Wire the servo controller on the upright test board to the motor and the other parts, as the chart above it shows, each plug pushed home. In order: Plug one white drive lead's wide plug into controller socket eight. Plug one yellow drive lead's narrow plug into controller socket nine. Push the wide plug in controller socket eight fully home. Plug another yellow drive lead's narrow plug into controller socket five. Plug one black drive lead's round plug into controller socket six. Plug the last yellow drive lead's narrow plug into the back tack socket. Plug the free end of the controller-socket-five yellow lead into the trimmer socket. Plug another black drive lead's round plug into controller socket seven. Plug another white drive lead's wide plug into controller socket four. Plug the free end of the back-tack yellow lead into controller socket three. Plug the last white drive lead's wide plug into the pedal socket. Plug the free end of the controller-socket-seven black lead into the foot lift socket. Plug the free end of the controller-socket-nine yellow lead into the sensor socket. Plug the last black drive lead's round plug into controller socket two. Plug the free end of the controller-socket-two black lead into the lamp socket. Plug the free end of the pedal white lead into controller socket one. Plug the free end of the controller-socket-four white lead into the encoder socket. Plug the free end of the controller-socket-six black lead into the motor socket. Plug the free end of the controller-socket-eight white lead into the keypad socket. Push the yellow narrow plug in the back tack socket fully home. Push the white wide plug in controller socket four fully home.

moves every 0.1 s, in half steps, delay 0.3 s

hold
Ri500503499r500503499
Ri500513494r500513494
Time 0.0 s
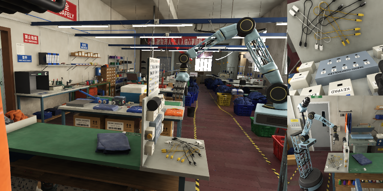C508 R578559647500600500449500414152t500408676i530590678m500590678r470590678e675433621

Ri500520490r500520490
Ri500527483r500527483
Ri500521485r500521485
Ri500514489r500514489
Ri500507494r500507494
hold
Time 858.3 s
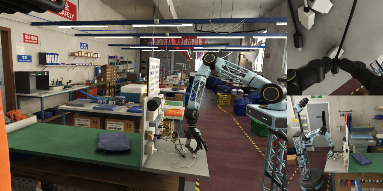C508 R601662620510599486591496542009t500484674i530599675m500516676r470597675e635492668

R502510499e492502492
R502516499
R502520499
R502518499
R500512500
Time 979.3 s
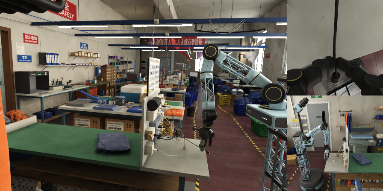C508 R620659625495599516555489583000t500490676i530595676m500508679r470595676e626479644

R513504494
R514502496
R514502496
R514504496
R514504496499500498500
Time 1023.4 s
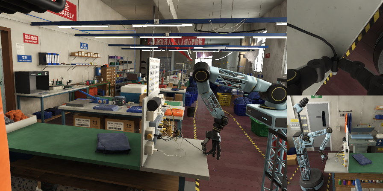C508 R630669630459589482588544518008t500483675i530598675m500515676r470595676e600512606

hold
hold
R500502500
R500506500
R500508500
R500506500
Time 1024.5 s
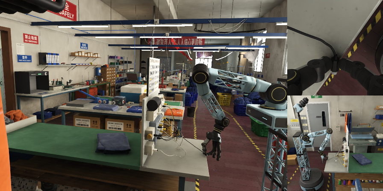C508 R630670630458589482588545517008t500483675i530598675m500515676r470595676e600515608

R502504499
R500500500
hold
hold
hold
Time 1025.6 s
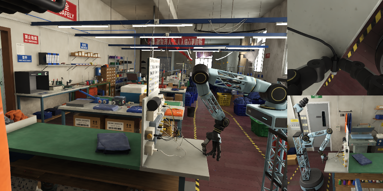C508 R630671630458589482588545517008t500483675i530598675m500514676r470595676e600516609

R498508501493496499500
R498508501492496497500
hold
hold
hold
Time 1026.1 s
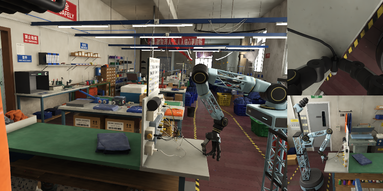C508 R630671630460588475588545517008t500482675i530598675m500514675r470595676e601515614

R496508502493496499500t500510497i500499500m500489496r500499500
R495510502486492497500t500508497m500491497
R495510502483492496500t500507498i500499500m500492498
R495512502483492496500i500497501m500494499
R495512502483492496500
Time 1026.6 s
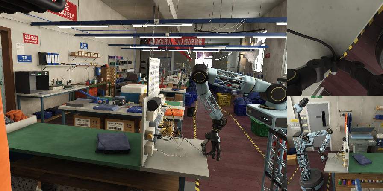C508 R630671630462587469588545517009t500482675i530597676m500514675r470594676e601515617

R495512502483492496500m500495499
R495512502484492498500t500507498
R496512502488492499500
R496510502493496499500
R496510500497498499500
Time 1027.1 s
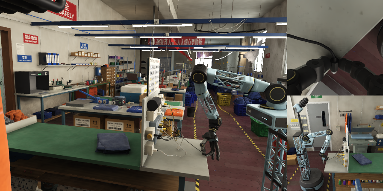C508 R629672631467582453588545516011t500481676i530594676m500515676r470594676e603517626

R497508499
hold
hold
R498508501497500499500
R500508500497498499500
R500508500497498499500
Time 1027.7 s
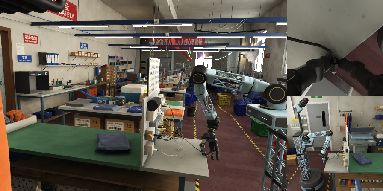C508 R629672631468581450588545517011t500481676i530594676m500515676r470594676e603517628

R502508499496498500500
R500510500496498500500
R500510500497498497500
hold
hold
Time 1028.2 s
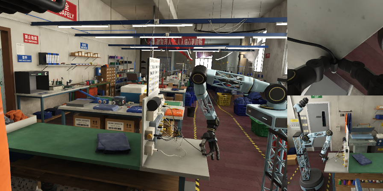C508 R629672631469579447588545517011t500480676i530594676m500514676r470594676e604518629

R502508499500500500500t500510497i500502499m500492498r500503499
Rt500517493i500505497m500482492r500506498
Rt500524489i500504498m500473486r500504498
Ri500501500m500473486r500499500
R500504500i500498501r500497501
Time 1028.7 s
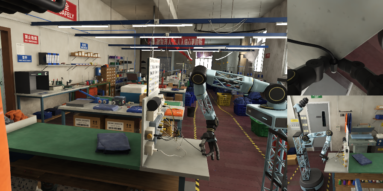C508 R629672631470578446588545517011t500480676i530595676m500514676r470596676e604519630

R503500501t500523490e498504495
R504496500i500497501m500472486r500498501
R506490499
R509482500
R509478500
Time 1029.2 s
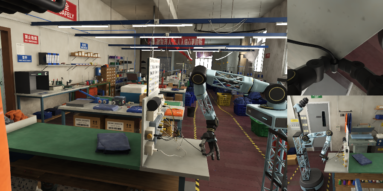C508 R630672631470579446588545517009t500482675i530596675m500514676r470596675e604519629

R500482500501498497500
R493486499503494492500
R485484496506490484500
R477478493509488481500e489460415
R474476492512486477500
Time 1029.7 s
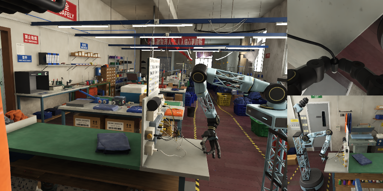C508 R631668631472579446588543518009t500482675i530595676m500514676r470595676e604513627

R474478492513486479500
R480484494510490483500
R488488497508494488500
R493494499504496494500
hold
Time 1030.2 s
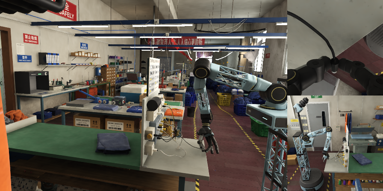C508 R625662629492587452592525531009t500482675i530595676m500514676r470595676e603504605

hold
hold
R497488497502494499500
R492474497503488497500
R487456495508480494500e512464442
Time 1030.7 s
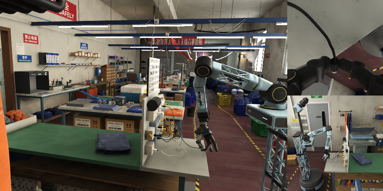C508 R624661629497589454592520534009t500482675i530595676m500514676r470595676e603503602

R482440493512472493500e519454418
R479428492514466492500t500521491m500471485e526442399
R476422491514462492500e532444399
R472420491515454494500
R468420488513444494500
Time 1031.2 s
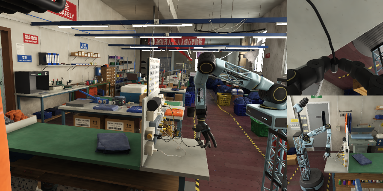C508 R622652628507591459587515547009t500482675i530595676m500514676r470595676e605495591

R464422487510432498500
R459422487508424499500e548456416
R459424487506420499500e552458418
R460428485507418501500e554456428
R465440485508418503500
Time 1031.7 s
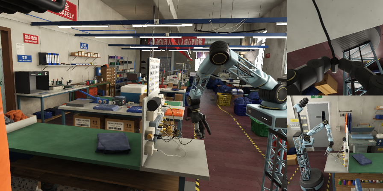C508 R614629626526595481550504587009t500482675i530595676m500514676r470595676e619477562

R468450488508418503500
R471458489506420504500
R473464488505420507500
R475466489506420508500
R475466489504420509500e560446498
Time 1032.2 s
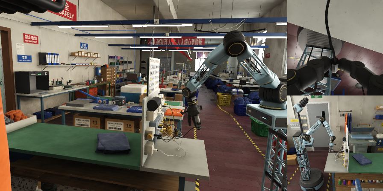C508 R604613623528596508477498597009t500482675i530595676m500514676r470595676e634464548

R473468488503420507500
R473468488505420507500
R472468486507422506500
R471468484510422507500
R469468483508422508500m500470484
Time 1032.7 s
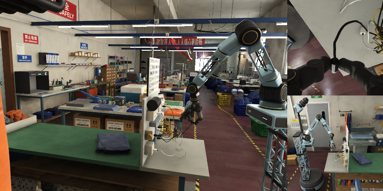C508 R597605621510597524421492561009t500482675i530595676m500514676r470595676e646453548

R467468484508422508500
R464472487507422506500
R459478487508424503500
R456482489512428501500
R455486491512430503500
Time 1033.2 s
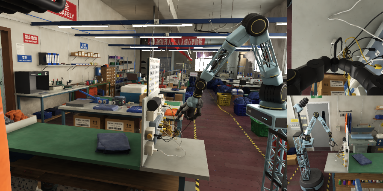C508 R587595616481594528402485484009t500482675i530595676m500514676r470595676e661437563

R458488490512436503500
R462488493511442504500
R466492493508450503500
R475494498506462504500
R482496499503474503500
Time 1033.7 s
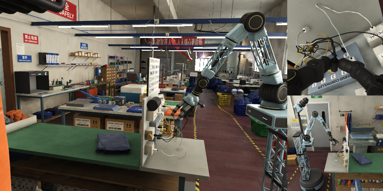C508 R576591613465591521429489430009t500482675i530595676m500514676r470595676e663433576

R493498499501488502500
hold
hold
hold
hold
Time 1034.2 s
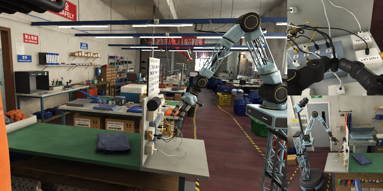C508 R570590612458589514455492411009t500482675i530595676m500514676r470595676e663432587

hold
hold
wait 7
R497500497500498500500
R488500492502496499500
R477500486502492499500
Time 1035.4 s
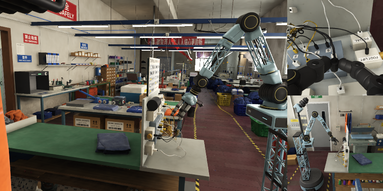C508 R570590612457589513454491411009t500482675i530595676m500514676r470595676e663432587

R468498481504490498500
R465500480504488498500
R463500475504488498500
R461500476504488498500
R460498474502488499500
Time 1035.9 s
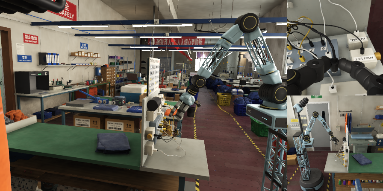C508 R564590609457590513460494409009t500482675i530595676m500514676r470595676e660433587

R463500475502490499500
R464500477502492499500
R464500472504492498500
R464500472504492498500
R464502477502492499500
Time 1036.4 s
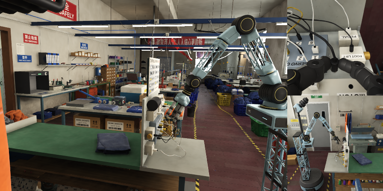C508 R553590602458590511470497405009t500482675i530595676m500514676r470595676e654437586

R464500483500494500500
R468500492
R472500497500498500500
R472498501
R474498505500500500500
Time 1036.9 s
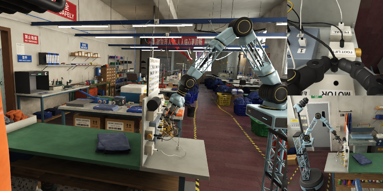C508 R544591596458590510476499403009t500482675i530595676m500514676r470595676e649441584

R475500507t500521491m500469483
R476500506
R479498503
R487498501
hold
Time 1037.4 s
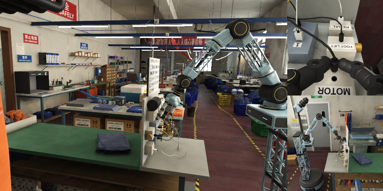C508 R538591597458590510476500403009t500482676i530595676m500514676r470595676e646443586

hold
hold
hold
hold
hold
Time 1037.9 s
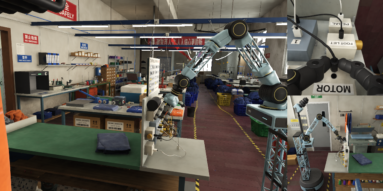C508 R535590598458590510476500403009t500482676i530595676m500514676r470595676e644444587

hold
hold
hold
hold
hold
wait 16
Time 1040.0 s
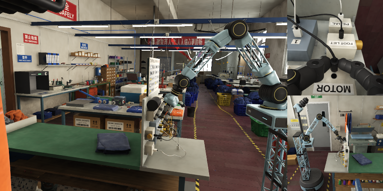C508 R535590598458590510476500403009t500482676i530595676m500514676r470595676e644444587

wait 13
R498500501
R496498500
R492498501499502498500
R490498502
R490498502499502498500
R489498500499502498500
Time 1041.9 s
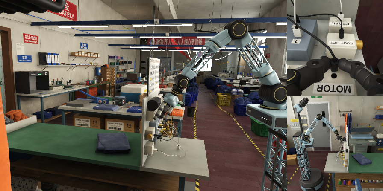C508 R535590598458590510476500403009t500482676i530595676m500514676r470595676e644444587

R489498500
R490498502
R492498501
R494498501
R493498499
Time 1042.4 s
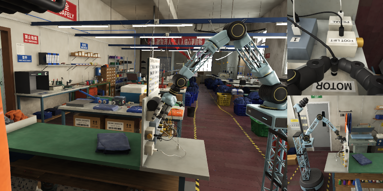C508 R532590598460591510475500403009t500482676i530595676m500514676r470595676e642446588

R492500501
R494500501
R494498501
R492498501
R490500502
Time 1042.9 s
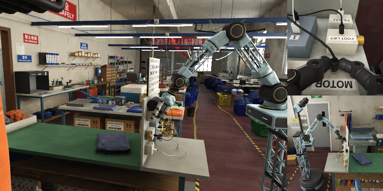C508 R530590599460591510475500403009t500481676i530595676m500514676r470595676e641446588

R490500502
R500500500
hold
hold
hold
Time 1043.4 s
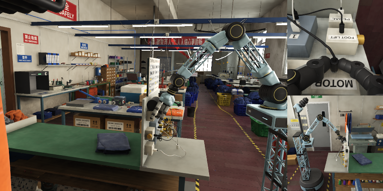C508 R530590599460591510475500403009t500481676i530595676m500514676r470595676e641446588

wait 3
R497500499
R496500500
R494498501
R492498501
R490500502
R487500501
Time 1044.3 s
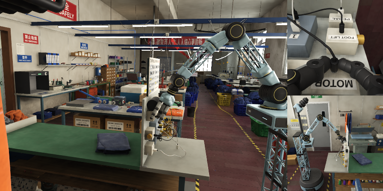C508 R530590599460591510475500403009t500481676i530595676m500514676r470595676e641447588

R486500502
R486498502500500500500
R484498503t500520491m500469482
R484500503
R488500503
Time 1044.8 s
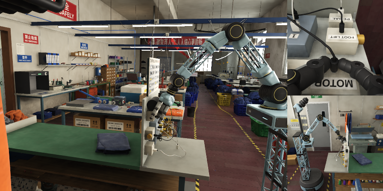C508 R529590599460591510474500403009t500481676i530595676m500514676r470595676e640447589

R486500504
hold
Rt500523490m500473487
R498500501
hold
hold
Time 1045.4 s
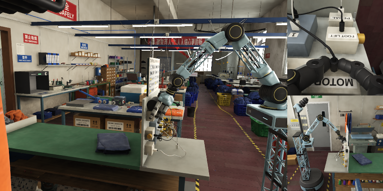C508 R528590599461591510474500403009t500481676i530595676m500513675r470595676e639448589

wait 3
R494500501
R492500501
R490500502
R488500503
R487500501
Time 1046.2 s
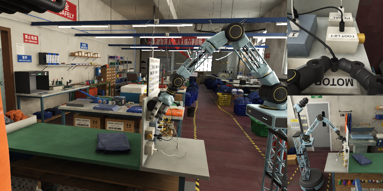C508 R528590599460591510475500403009t500482676i530595676m500514676r470595676e640447589

hold
R486500502
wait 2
R494500501
R502500499t500517493m500478490
R502500499t500506498m500492497
Rt500499500m500499500
Rm500501500
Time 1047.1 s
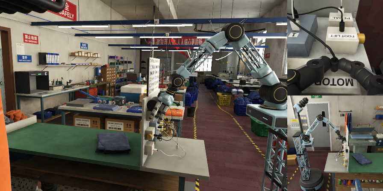C508 R528590599460591510474500403009t500482676i530595676m500514676r470595676e640447589

hold
Rt500500499m500501499
Rt500497500i500502499m500503500r500502499
Rt500496499m500505500
Rt500496499m500503500
Rt500498500i500504498r500504498
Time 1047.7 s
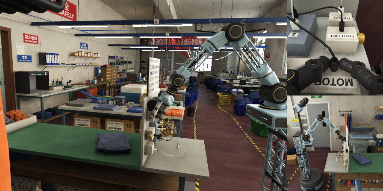C508 R528590599460591510475500403014t500479676i530595676m500516676r470595676e640447589

R502500499i500516492m500502501r500516491
R510500498i500520488m500503502r500520488
R518500496i500516490r500519488
R522498495i500513490m500502501r500513491
R522500495i500509493r500508494
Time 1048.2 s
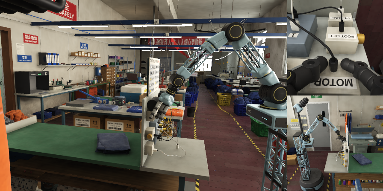C508 R529590599460591510475500403022t500475676i530606670m500520677r470606670e640447589

R512500497i500506495m500501500
Ri500503497r500502498
hold
Ri500501499
R502498499r500503498
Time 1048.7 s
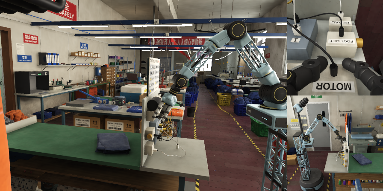C508 R533590598460591510475500403025t500475676i530623658m500523678r470624658e643445588

R505496498
R510490498r500502498
R520480496
R532472493
R543466494
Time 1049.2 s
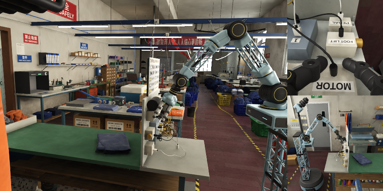C508 R534589598460591510475500403025t500475676i530624657m500523678r470625657e644444588

R553466496501502497500t500498500m500502500
R562474508t500495500m500505500
R572484519500502496500t500495500m500505500
R576496530498504495500
R579502535493510494500
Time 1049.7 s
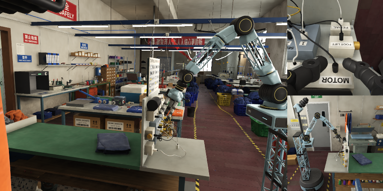C508 R546581597461591511474500403029t500473676i530624657m500525678r470625656e656436587

R579508535487526495500
R576510534481544497500
R573512536474558500500
R566514537471568504500
R561516539469572505500
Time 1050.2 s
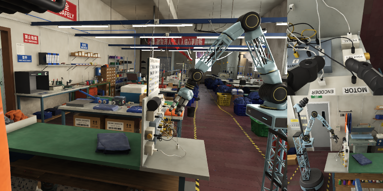C508 R565582605465593509461494408035t500470676i530624657m500528678r470625656e665431591

R553520536470572502500
R547522538470570502500
R541522539471568504500
R537522540473566503500
R533522540472566501500
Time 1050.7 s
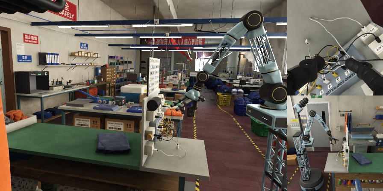C508 R582586614467594506415473454035t500470676i530624657m500528678r470625657e672427596

R528524540472566501500
R527524543472564501500
R524526544472566501500
R521530543472568501500
R518534542472568501500
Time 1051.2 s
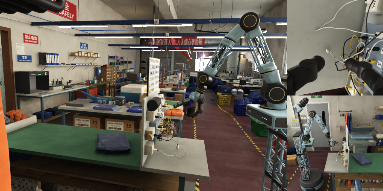C508 R591592625467594503408467521036t500470676i530624657m500528678r470625657e672428605

R518536542471568499500
R518540542471570499500
R519542538473568499500
R516534526480550500500
R511522515488528503500
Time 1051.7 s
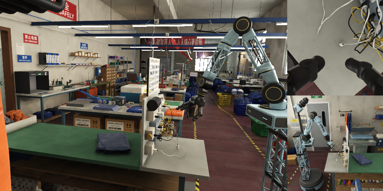C508 R597602638467594499447483583036t500470676i530624657m500528678r470625657e669433624

R508516509493518503500
R508516509493516503500
R506518508493516503500
R507516510493518503500
R508516509493516503500
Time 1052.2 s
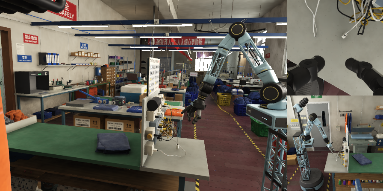C508 R600609642466594498476494597036t500470676i530624657m500528678r470625657e672439643

R511522504493510505500
R509522505496508506500
R508522508497506508500
R507522506498504510500
R507522506498506510500
